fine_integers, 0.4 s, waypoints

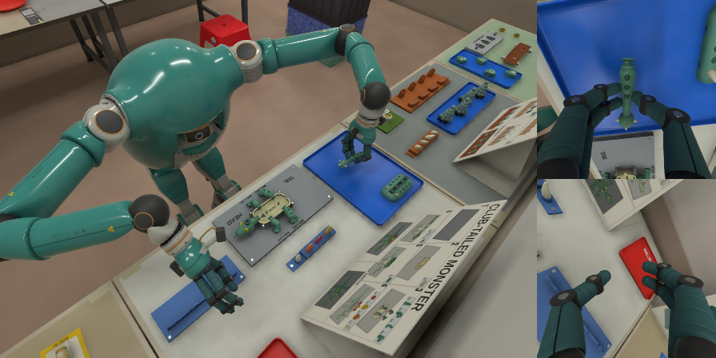R 612 -235 133, 74 19 -64, 65 -42 63, 43, tips 0 -31 146, 12 29 147, -12 30 147. L 508 329 57, 1 1 -100, 98 -20 0, 11, tips 0 15 145, 12 -15 147, -12 -12 147. Base. Camera 795 -324 777, -44 42 -79, 67 74 3
61209,-23546,13327,21385,14861,11465,4307,0,-3074,14580,1152,2936,14673,-1151,2950,14682,50774,32865,5678,-24284,-19894,-139,1125,0,1499,14509,1152,-1461,14651,-1152,-1211,14668,0,0,0

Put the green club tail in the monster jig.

61195,-23540,13337,21383,14863,11469,4268,0,-2997,14577,1151,2949,14670,-1151,2958,14676,50020,29281,7330,-28370,-12984,-423,0,0,901,14290,1152,-1044,14514,-1152,-861,14545,1,0,0
